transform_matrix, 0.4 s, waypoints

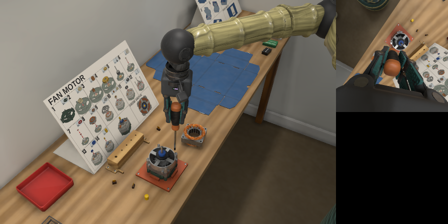R 611 -316 254, 1 -1 -100, 93 38 0, 27. Camera 277 323 921, 36 -64 -68, -87 -50 0
matrix: -0.378 0.926 0.010 0.611 0.926 0.379 -0.013 -0.316 -0.016 0.004 -1.000 0.254; gripper: 0.027

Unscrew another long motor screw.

matrix: -0.042 0.999 0.007 0.605 0.999 0.042 -0.013 -0.316 -0.014 0.007 -1.000 0.250; gripper: 0.000
